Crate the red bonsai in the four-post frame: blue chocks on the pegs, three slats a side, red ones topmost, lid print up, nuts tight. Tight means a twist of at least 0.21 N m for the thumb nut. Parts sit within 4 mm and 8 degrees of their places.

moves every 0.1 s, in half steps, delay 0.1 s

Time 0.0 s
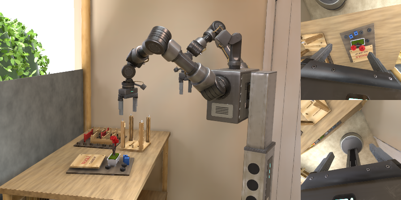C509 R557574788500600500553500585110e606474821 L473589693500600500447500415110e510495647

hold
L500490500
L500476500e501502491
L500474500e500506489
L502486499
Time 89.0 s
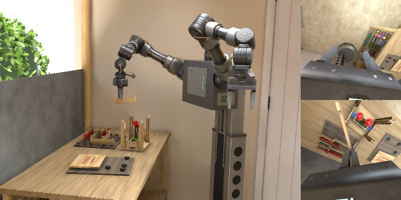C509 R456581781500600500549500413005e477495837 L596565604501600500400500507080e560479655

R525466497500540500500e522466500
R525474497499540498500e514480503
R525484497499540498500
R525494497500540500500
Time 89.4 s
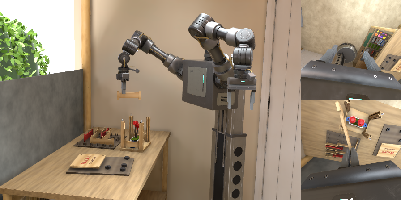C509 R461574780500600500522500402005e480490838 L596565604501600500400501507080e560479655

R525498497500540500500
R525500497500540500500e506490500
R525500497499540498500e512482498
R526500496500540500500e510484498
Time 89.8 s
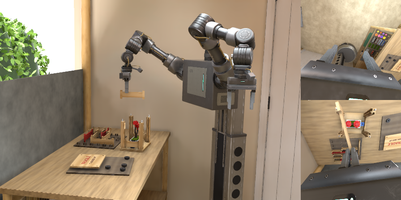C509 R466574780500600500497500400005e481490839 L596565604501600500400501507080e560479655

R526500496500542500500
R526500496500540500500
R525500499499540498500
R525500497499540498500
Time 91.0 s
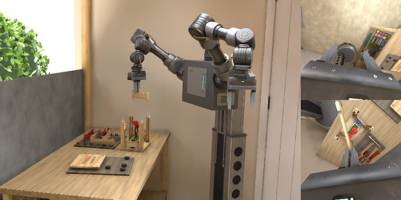C509 R481574777500600500422500437005e482488838 L596565604501600500400501507080e560480655

R525514497500540500500
R526520496500540500500
R526526496500542500500
R526532496500542500500e490510485
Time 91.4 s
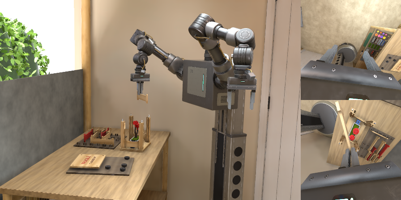C509 R486576777500600500408500461005e481489837 L596565604501600500400501507080e560479655

R525540497499540498500e488514481
R525546497499540498500
R525548497500540500500
R525550497500540500500
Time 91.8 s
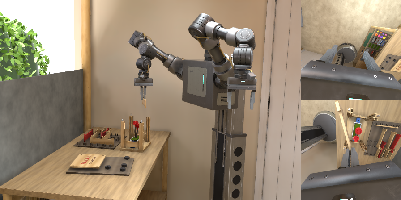C509 R491584776500600500401500489005e479492833 L596565604501600500400500507080e560479655

R525550497500540500500
R525548497500536500500
R515530499500524500500
R506512500
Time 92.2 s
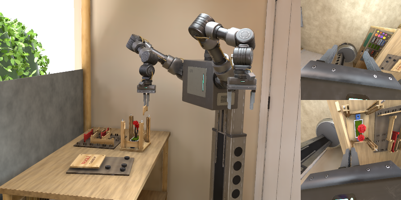C509 R497595775500600500402500519005e475499826 L596565604501600500400501507080e560479655

hold
hold
hold
R501520502498504501500
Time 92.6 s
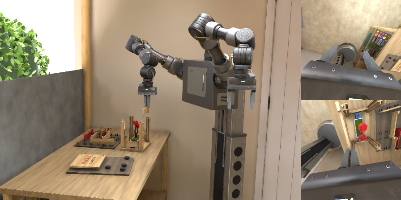C509 R497596775500600500402500521005e474499826 L596565604501600500400501507080e560479655

R503538501498506501500
R504534500500504500500
hold
R500500500
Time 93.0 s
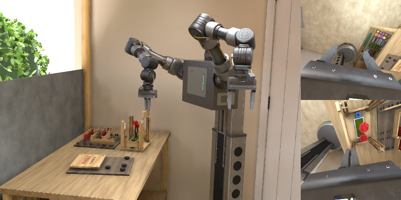C509 R498601775500600500403500523005e472503823 L596565604501600500400501507080e560479655

hold
hold
R498512501500502500500
R498526501
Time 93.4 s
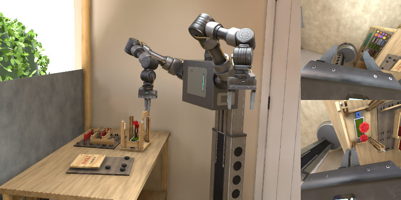C509 R498601775500600500403500523005e472504823 L596565604500600500400500507080e560479655

R498540501
R498548501e488536481
R500566500e486548473
R500580500e481568473
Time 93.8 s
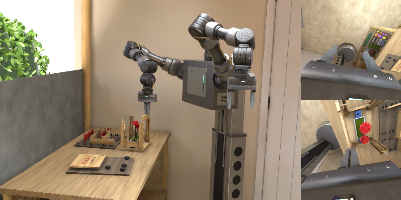C509 R497610776500600500403500524005e469511820 L596565604501600500400501507080e560479655

R502590499500500500500e479582474
R500590500e483582477
R501592502
R500588500
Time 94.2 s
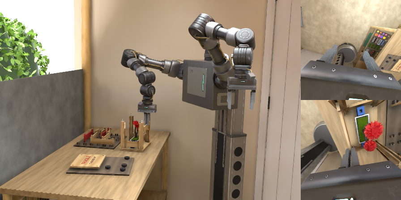C509 R497628775500600500403500524005e465528815 L596565604501600500400501507080e560479655

R500574500
R501556502
R500530500
R500510500
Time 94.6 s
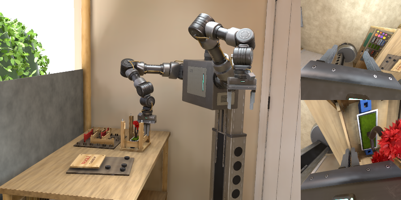C509 R497641776500600500403500524005e465538814 L596565604501600500400501507080e560479655

hold
hold
R500500500500502500511
hold
hold
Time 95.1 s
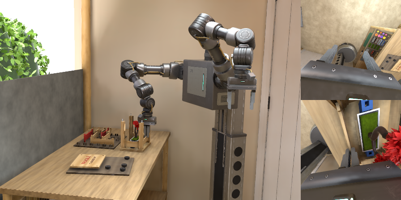C509 R497643775500600500403500525005e465540814 L596565604501600500400500507080e560479655

hold
hold
hold
R500482500
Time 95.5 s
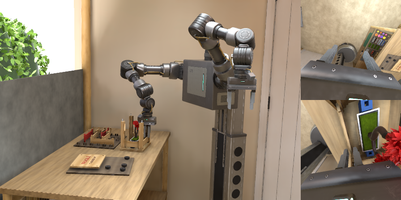C509 R497643775500600500403500525016e465540814 L596565604501600500400501507080e560479655

R500454500
R500424500e506426504
R503404501
R501392502
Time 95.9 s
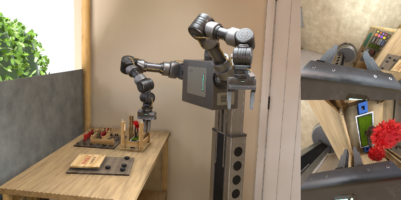C509 R497629775500600500403500525016e466527816 L596565604501600500400501507080e560479655

R499390503
R478408508500498500500
R444436521500496500500
R414466533502496499500e509478580
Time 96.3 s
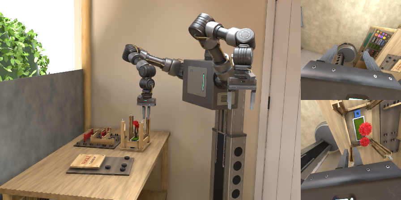C509 R495612776499600500403499524016e468513821 L596565604500600500400500507080e560479654

R399486538502496499500e508494576
R396496537500496500500e506504566
R396498537500496500500e505508558
R398496536500496500500e504508545
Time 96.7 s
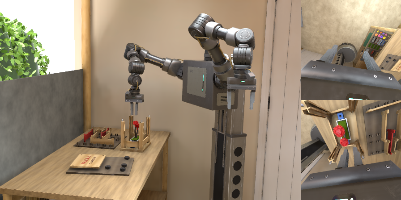C509 R472609785500600500402500521016e470512839 L596565604501600500400501507080e560479655

R399498538501496502500e504508533
R397500539501496502500e501508521
R397502539501496502500e501506513
R396506537500496500500e495516504
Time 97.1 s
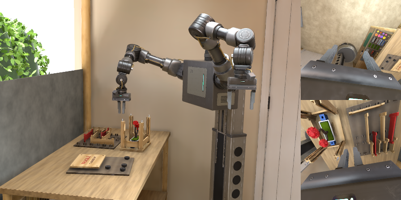C509 R451609793500600500402500518016e471513845 L596565604500600500400500507080e560479655

R398512536501494502500e491528499
R402522535e487536488
R404534534501496502500
R410550532501496502500e482550470
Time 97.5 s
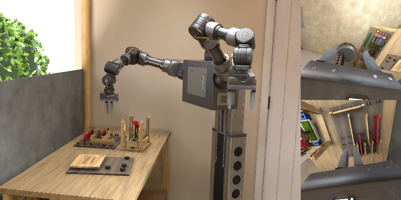C509 R431613800500600500401500515016e468520843 L596565604500600500400500507080e560479655

R421566528500496500500e482564468
R432580524e482576464
R442586518501498502500e484582463
R458582514
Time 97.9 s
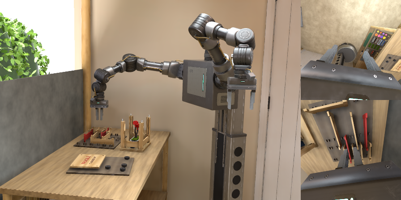C509 R416627805501600500401501513016e465534835 L596565604501600500400501507080e560479655

R477568507501498502500
R492546501
hold
hold
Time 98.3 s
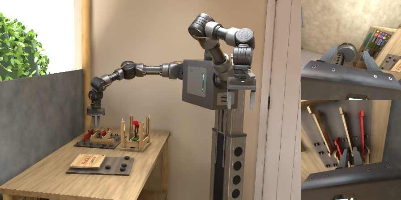C509 R413637807500600500401500512016e464542832 L596565604501600500400501507080e560479655

hold
R499500498
hold
hold
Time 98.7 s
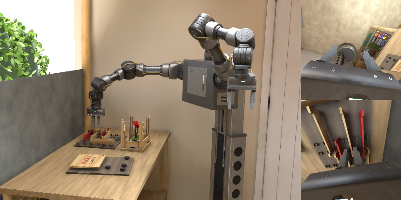C509 R413637806500600500401500512016e464542831 L596565604501600500400501507080e560479655

R503522501
R503542501
R503550501
R500542500
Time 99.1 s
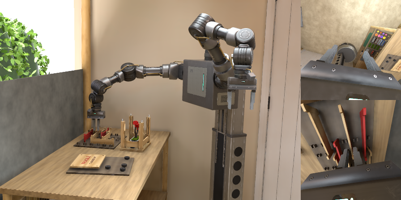C509 R413643807500600500401500512016e464547830 L596565604501600500400500507080e560479655

R500528500
hold
hold
R500498500498500501484
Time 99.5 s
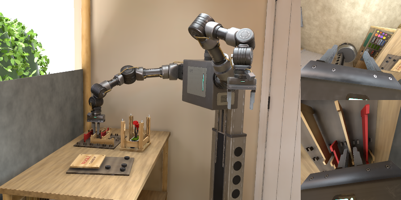C509 R413647806500600500401500512016e464549829 L596565604501600500400500507080e560479655

hold
hold
hold
hold
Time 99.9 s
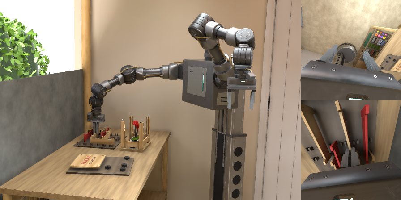C509 R413647806500600500401500512005e464549830 L596565604501600500400501507080e560479655

hold
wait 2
R501474502
R502446499
R502422499
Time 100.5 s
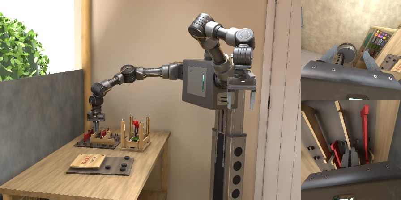C509 R413642807500600499401500512005e464545832 L596565604501600500400501507080e560479655

R511420496
R534424487502502499500
R560436473501504497500e509444540
R579442466499506498500e511450545
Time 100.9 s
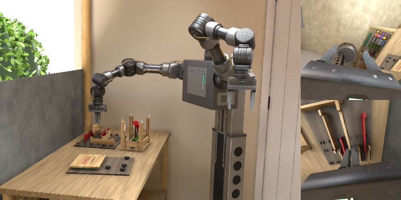C509 R418629805499600500401499513005e465537836 L596565604501600500400501507080e560479655

R588446462499506498500e512456536
R590444462
R590446462499504498500e511458517
R588446460499506498500e511448507
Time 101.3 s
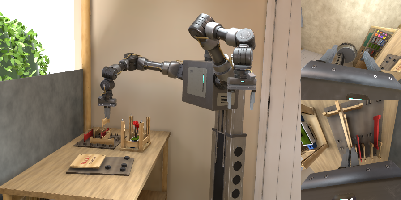C509 R437616796499600500401499517005e468526845 L596565604501600500400501507080e560480655

R590448462501506497500
R590448462501506497500e511448489
R590446462499506498500e513444484
R590448462499506498500e513448482
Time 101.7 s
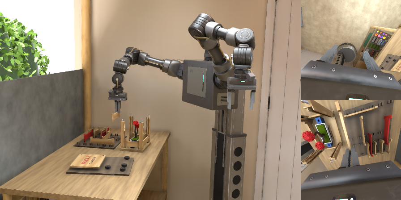C509 R453606789499600500402499520005e469518845 L596565604501600500400501507080e560479655

R585456464
R564482471
R538510481499502498500
R516518492
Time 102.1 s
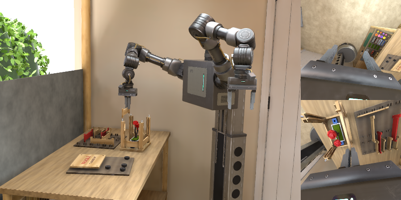C509 R468600783500600500403500523005e471510840 L596565604500600500400500507080e560479655

R506510498
hold
hold
hold
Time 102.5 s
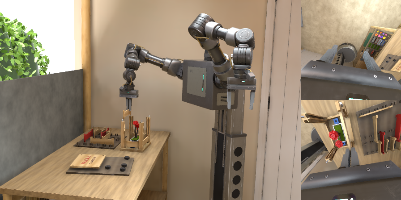C509 R469602782500600499403500523005e470511840 L596565604501600500400501507080e560479655

hold
R496512501502502499500
R494526502503502501500
R497538503
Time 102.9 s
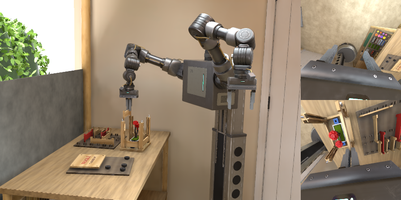C509 R468603782500600500403500524005e470512840 L596565604501600500400500507080e560479655

R498546501
R500564500
R500582500e485550484
R500590500
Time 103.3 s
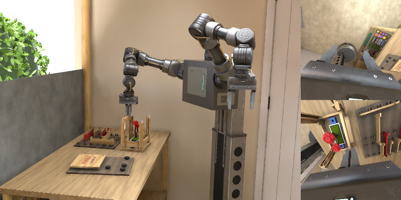C509 R468617783500600501403500524005e467521837 L596565604500600500400500507080e560479655

R500590500
R501590502
R501586502
R500574500
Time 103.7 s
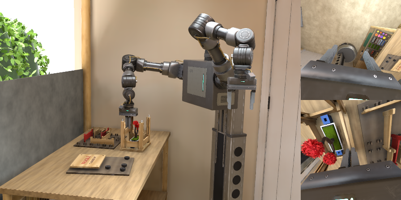C509 R468635783500600501403500524005e465534834 L596565604501600500400500507080e560479655

R500556500
R502530499
hold
R500500500
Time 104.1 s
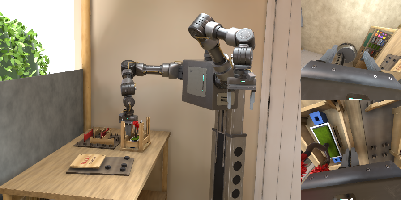C509 R468643783500600501403499524005e464540833 L596565604501600500400501507080e560479655

hold
hold
R500498500500500500511
hold
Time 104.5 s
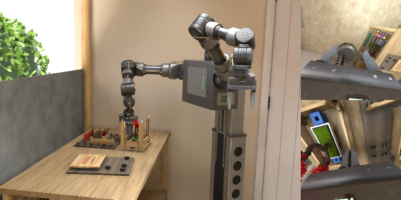C509 R468643783500600501403499524007e464540833 L596565604501600500400501507080e560479655

hold
hold
R500484500e501484497
R500456500e503462501
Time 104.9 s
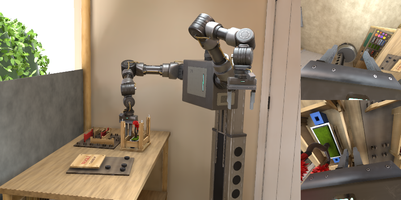C509 R468642783500600501403499524016e464539833 L596565604501600500400501507080e560480655

R500426500
R500406500
R500396500
R496394501
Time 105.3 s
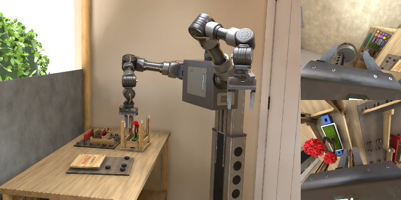C509 R468624782499600500403499524016e466527836 L596565604501600500400501507080e560479655

R477422507e514444514
R445474512502498499500e506478511
R418520516501496497500e498512505
R406546518499496498500e493532498
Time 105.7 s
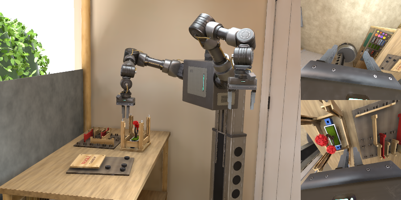C509 R459616784500600501403500523016e467521838 L596565604500600500400500507080e560479655

R405554521500496500500
R407556520501496502500
R413556518501494502500
R421560517
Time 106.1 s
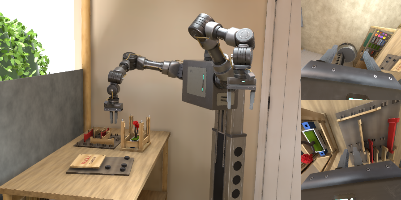C509 R440627788501600501402500520016e465529835 L596565604501600500400500507080e560479655

R438560513
R462556508499498503500
R484540504
R496520501
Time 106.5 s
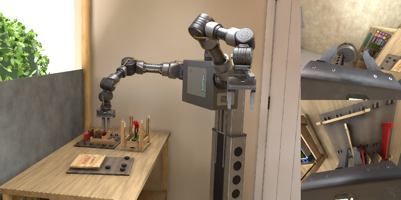C509 R431638790500600500402500518016e464537832 L596565604501600500400501507080e560479655

R502504499500500500500
hold
hold
R500522500
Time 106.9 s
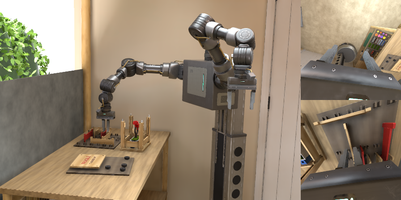C509 R431638790500600500402500518016e464537832 L596565604501600500400500507080e560479655

R500542500
R500550500
R500540500
R500526500
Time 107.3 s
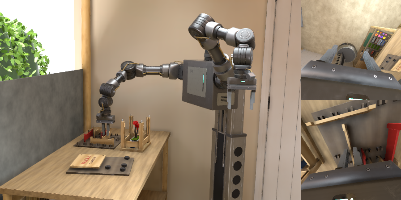C509 R431646790500600501402500518016e464542830 L596565604501600500400501507080e560479655

hold
hold
R501498502498500501484
hold
